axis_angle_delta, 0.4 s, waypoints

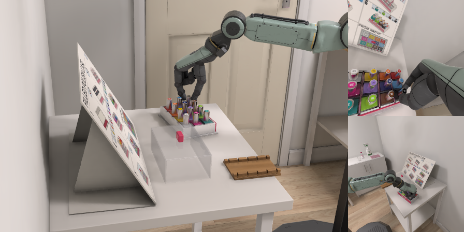R 494 -177 68, 1 1 -100, 86 -51 0, 4, tips 19 39 149, 21 70 150, 8 54 76, -14 51 68. Base. Camera 865 1152 632, -22 -88 -42, -97 23 2

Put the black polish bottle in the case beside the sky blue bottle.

position: 0.0 0.0 0.0; gripper: 1.4; thumb: 0.0 -0.7 0.0; index: -0.1 0.8 0.0; middle: 0.0 0.0 0.2; ring: 0.0 -0.1 0.4
base: 0.0 0.0 0.0
